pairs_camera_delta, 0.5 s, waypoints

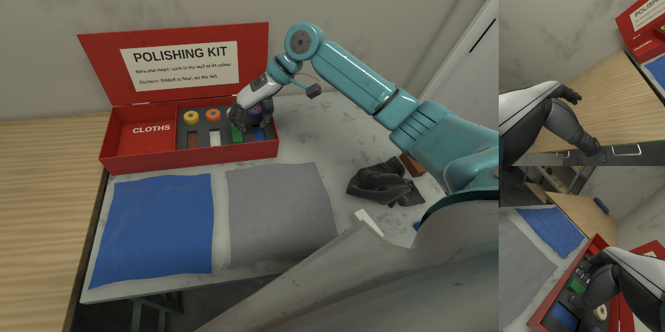R 8 -103 616, 0 57 82, -98 14 -10, 35, tips 15 22 124, 21 72 125, 4 72 125. L -537 172 115, 0 58 81, 52 69 -50, 96, tips 15 12 123, 21 -106 124, 4 -106 125. Base. Head -31 54. Camera 1391, 0 -58 -81

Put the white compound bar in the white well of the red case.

R: position x=+110 y=+76 z=-46 rotation rx=-0.6 ry=-3.8 rz=-5.1 grip=+5 thumb thumb_x=+0 thumb_y=-4 thumb_z=+0 index index_x=+0 index_y=+3 index_z=+0 middle middle_x=+0 middle_y=+2 middle_z=+0 | L: position x=+0 y=+0 z=+0 | base forward=+0 left=+0 turn_left=+0.0 | head pan=+0.2 tilt=+0.0
